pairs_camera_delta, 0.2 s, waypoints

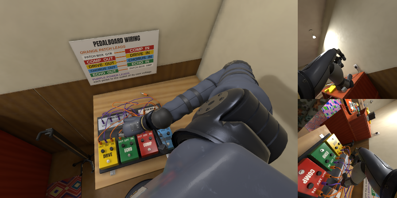R -79 150 609, -14 24 96, -96 22 -20, 34, tips 15 13 110, 15 80 110, 6 44 75, -10 40 66, -22 39 59. L -537 156 273, -62 -16 77, 36 81 47, 33, tips 15 -13 110, 15 -80 110, 7 -43 74, -10 -40 66, -21 -39 60. Base. Head -46 52. Camera 750, 0 -62 -79

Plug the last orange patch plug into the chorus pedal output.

R: position x=+1 y=-6 z=-9 rotation rx=-9.0 ry=+2.8 rz=-2.1 grip=-1 thumb thumb_x=+0 thumb_y=+0 thumb_z=+0 index index_x=+0 index_y=+0 index_z=+0 middle middle_x=+0 middle_y=+0 middle_z=+0 ring ring_x=+0 ring_y=+0 ring_z=-1 little little_x=+0 little_y=+0 little_z=+0 | L: position x=+0 y=+0 z=+0 grip=+1 thumb thumb_x=+0 thumb_y=+0 thumb_z=+0 index index_x=-1 index_y=-1 index_z=+0 middle middle_x=+0 middle_y=+0 middle_z=+0 ring ring_x=+0 ring_y=+0 ring_z=-1 little little_x=+0 little_y=+0 little_z=+0 | base forward=+0 left=+0 turn_left=+0.0
